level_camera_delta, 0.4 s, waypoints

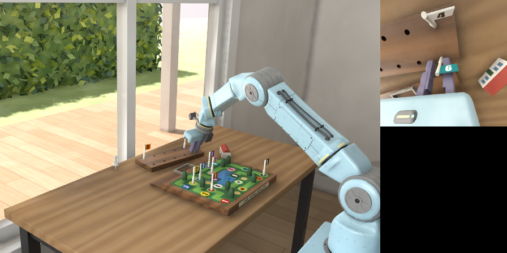R 54 587 1523, -24 94 25, 74 1 67, 18. Base. Camera 1407, 2 31 95, 100 -5 0

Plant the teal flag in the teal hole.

R500500500500500500490 B500500500
